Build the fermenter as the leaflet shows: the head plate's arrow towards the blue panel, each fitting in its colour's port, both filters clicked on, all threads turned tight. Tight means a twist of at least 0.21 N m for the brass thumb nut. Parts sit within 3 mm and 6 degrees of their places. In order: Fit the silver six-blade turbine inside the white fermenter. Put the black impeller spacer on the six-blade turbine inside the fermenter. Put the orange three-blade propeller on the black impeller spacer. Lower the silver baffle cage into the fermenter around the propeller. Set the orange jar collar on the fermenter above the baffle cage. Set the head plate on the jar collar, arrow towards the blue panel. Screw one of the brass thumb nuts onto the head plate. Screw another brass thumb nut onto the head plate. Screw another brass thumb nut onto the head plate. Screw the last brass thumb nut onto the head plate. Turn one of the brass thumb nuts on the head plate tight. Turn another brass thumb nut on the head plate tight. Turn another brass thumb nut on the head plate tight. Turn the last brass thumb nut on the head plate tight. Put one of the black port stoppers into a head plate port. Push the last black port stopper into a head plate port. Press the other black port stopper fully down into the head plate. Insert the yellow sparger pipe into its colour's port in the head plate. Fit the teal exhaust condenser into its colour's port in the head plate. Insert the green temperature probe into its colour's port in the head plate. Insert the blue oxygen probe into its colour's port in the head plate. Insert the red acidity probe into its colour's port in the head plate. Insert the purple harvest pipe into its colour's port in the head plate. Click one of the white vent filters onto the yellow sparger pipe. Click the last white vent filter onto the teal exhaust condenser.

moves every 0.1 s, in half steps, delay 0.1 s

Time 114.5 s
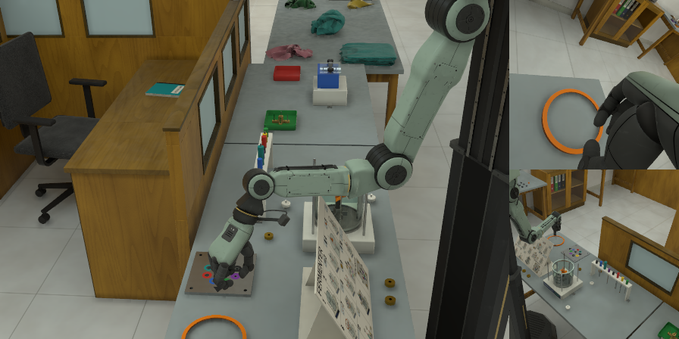C529 R480754552506600507429509431011t522535629i524578630m508553590r487548579e579690590

R492560497498488501500
R499540498498494501500
R502518499
hold
hold
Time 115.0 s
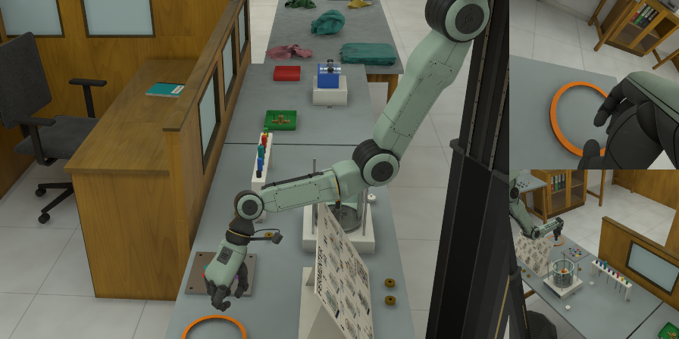C529 R478767551506600507437509423011t522535629i524578630m508553590r487548579e572687590

R500524506
R498548510
R498558510
R498556507
R500550503500502503500
